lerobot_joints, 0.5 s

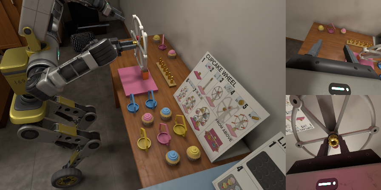R joints 119 11 -113 123 23 -102 -61, 486 -12 254, 100 -2 0, 2 100 0, 32. L joints 146 60 -117 123 -106 72 64, 484 255 301, 81 8 -58, 5 -100 -7, 70. Torso joints 236. Base. Camera 274 -897 768, 21 69 -70, 96 -29 0
{"right_j1.pos": 118.8, "right_j2.pos": 11.3, "right_j3.pos": -113.0, "right_j4.pos": 123.4, "right_j5.pos": 22.7, "right_j6.pos": -101.5, "right_j7.pos": -61.1, "right_grip.pos": 29, "left_j1.pos": 146.0, "left_j2.pos": 60.1, "left_j3.pos": -116.8, "left_j4.pos": 122.5, "left_j5.pos": -105.7, "left_j6.pos": 72.4, "left_j7.pos": 63.8, "left_grip.pos": 63, "t1.pos": 236.3, "forward.pos": 0.0, "left.pos": 0.0, "turn_left.pos": 0.0}

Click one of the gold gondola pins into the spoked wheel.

{"right_j1.pos": 111.2, "right_j2.pos": 13.9, "right_j3.pos": -106.8, "right_j4.pos": 123.3, "right_j5.pos": 16.9, "right_j6.pos": -104.5, "right_j7.pos": -41.2, "right_grip.pos": 25, "left_j1.pos": 146.1, "left_j2.pos": 60.0, "left_j3.pos": -116.8, "left_j4.pos": 122.4, "left_j5.pos": -105.5, "left_j6.pos": 72.5, "left_j7.pos": 63.7, "left_grip.pos": 63, "t1.pos": 235.1, "forward.pos": 0.0, "left.pos": 0.0, "turn_left.pos": 0.0}
